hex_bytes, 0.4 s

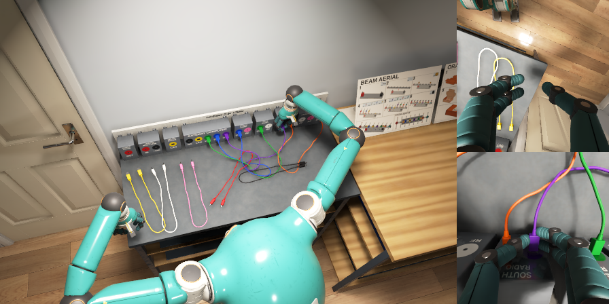R 286 1315 957, -4 100 0, -93 -4 -35, 8, tips 0 -12 144, 12 12 146, -12 14 147. L -335 1237 429, 0 100 1, -85 1 -53, 27, tips 0 23 146, 12 -21 147, -12 -21 147. Base. Camera 1384, 2 85 53, 100 -2 0

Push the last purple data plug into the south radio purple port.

7A87F8800800800800FFF8007D981880081C81280080F806800800800800800800C9A800800800800800800800800800800800800
